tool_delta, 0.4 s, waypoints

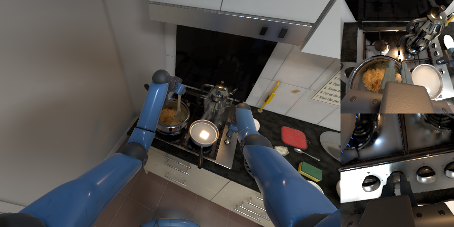R 385 824 530, -1 100 -1, 41 1 91, 16. L 62 546 621, 44 74 52, 77 -1 -64, 14. Base. Head 0 50. Camera 911, 0 77 64, 100 0 0

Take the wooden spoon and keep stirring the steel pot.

R499502500499500501484 L500500501500500500487 B500500500 E501500
